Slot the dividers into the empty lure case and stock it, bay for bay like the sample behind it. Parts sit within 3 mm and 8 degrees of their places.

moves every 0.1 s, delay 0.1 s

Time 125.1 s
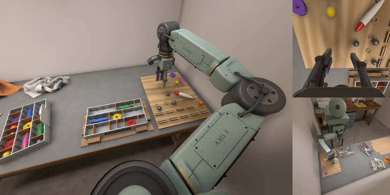C546 R524595377499600499525499403054e566553299 E486546

R532500551
R532501550
R530506548
R525512541502500499500
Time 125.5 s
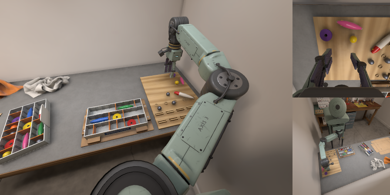C546 R539595399499600498525499403054e554555313 E486546

R517511529
R508506516
R503501507
hold
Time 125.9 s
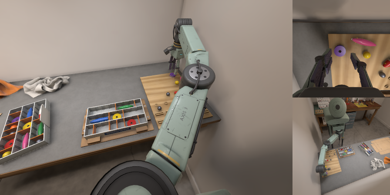C546 R546600411499600499525499403054e541557323 E486546

hold
hold
R500509501
R500517501
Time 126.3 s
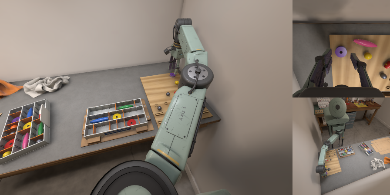C546 R547600412500600500525500403054e540557323 E486546

R500517501
R500511500
R500505500
R500502500
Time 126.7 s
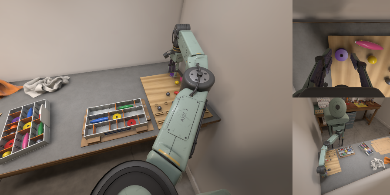C546 R547606412500600500525500403054e543560323 E486546

hold
R500500500500500500480
hold
hold
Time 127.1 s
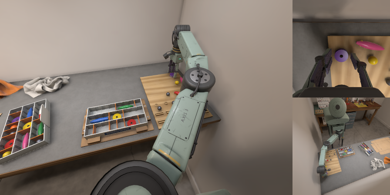C546 R547606412500600500525500403052e543561323 E486546

hold
hold
hold
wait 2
R500492500
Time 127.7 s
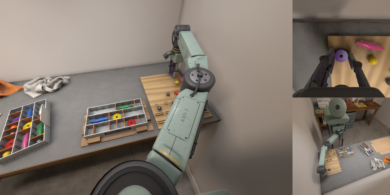C546 R547606412500600500525500403039e543561323 E486546

R499484499
R496475496
R491471490
R482480480
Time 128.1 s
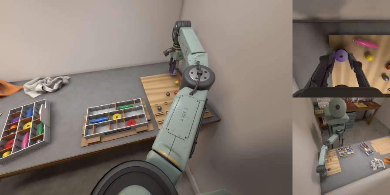C546 R546600411500600500525500403039e542557323 E486546

R473492470
R466499461
R461500455
R460500453
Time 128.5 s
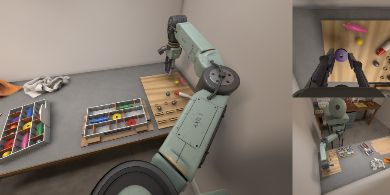C546 R535595399501600501525501403039e554554312 E486546

R458500452
R459500453
R457500452
R458500454
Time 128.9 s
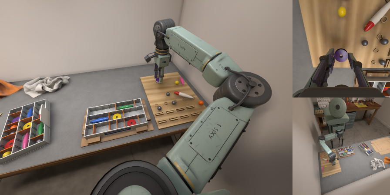C546 R517595378501600501525501403039e563552302 E486546

R457500453
R458500453
R458500453
R458500453e495488499
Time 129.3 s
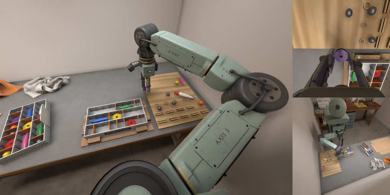C546 R499595358501600501525501403039e565549298 E486546

R458500453
R458500453
R457500452e486492513
R456500452e482501522
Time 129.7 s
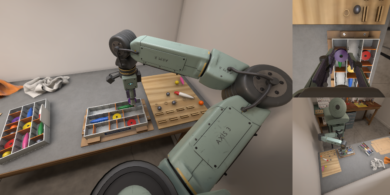C546 R482595338501600501525501403039e562544299 E486546

R456500453e477498524
R460500456e473503528
R464500460e471502527
R474502471e477498518
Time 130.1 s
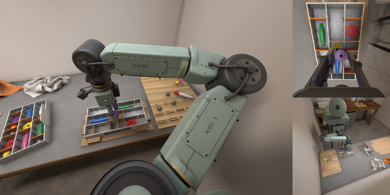C546 R464595318501600501525501403039e553543309 E486546

R484504483e486497509
R493506493
R497508498
R499506500
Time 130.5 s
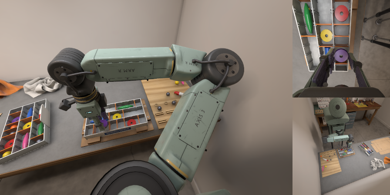C546 R456596309500600501525500403039e546542314 E486546

hold
hold
R500502500
R501504500
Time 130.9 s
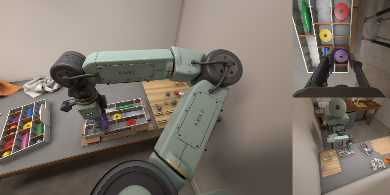C546 R456598309500600500525500403039e546543314 E486546

R501505500
R500504500
R497503499e496504505
R495501499e492508509
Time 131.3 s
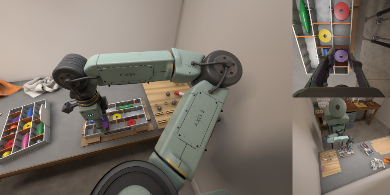C546 R456600309500600500525500403039e546543314 E486546

R494500499e492509510
R495500499e493508508
Re495506505
hold
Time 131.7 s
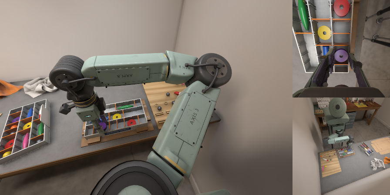C546 R454600308500600500525500403039e543547318 E486546

R500500500
hold
R500500500500500500510
hold
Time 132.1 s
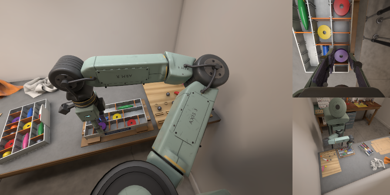C546 R454600308500600500525500403039e543548318 E486546

hold
hold
hold
hold
R502494501500499500487
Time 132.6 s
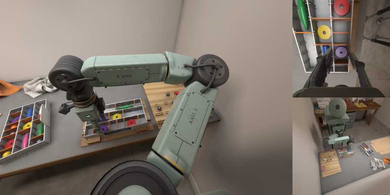C546 R454600308500600500525500403049e543548318 E486546

R505489502500497500500
R516488507500491500500
R528491514500484500500
R540495520500477500500e534519479
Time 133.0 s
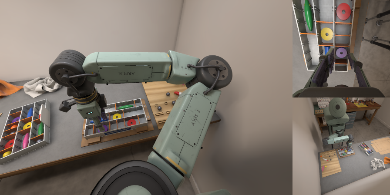C546 R457597310500600500531500405036e546549317 E486546

R547498523500472499500e541508466
R551499524500470499500e542495454
R552500524500469499500e538494452
R552500525500468500500e531499456
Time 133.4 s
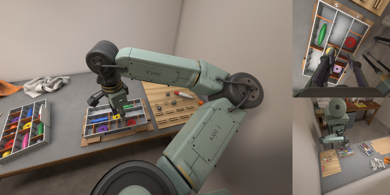C546 R476595319500600500565500424036e563553303 E486546

R552500525500468500500e526501459
R552501525501469499500e520498462
R551502525501470499500e514493465
R547507523501471499500e512500472
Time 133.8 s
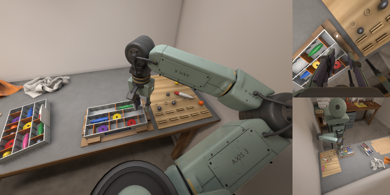C546 R499595330499600500592501461036e575554285 E486546

R540511520501475499500e508500479
R527510514500483499500e505500487
R514505507500492499500e503501494
R505503503e501502499
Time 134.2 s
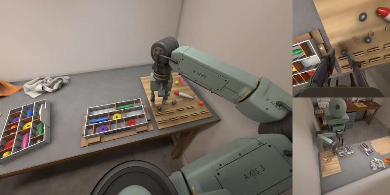C546 R516599338500600500600500496036e579553275 E486546

R501501501501499500500e500500499
hold
hold
hold
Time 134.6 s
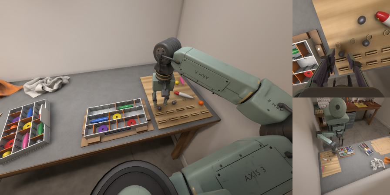C546 R517599339500600500600500499036e579554274 E486546

hold
R500509500
R500517500
R500517500499500500500
R500511500
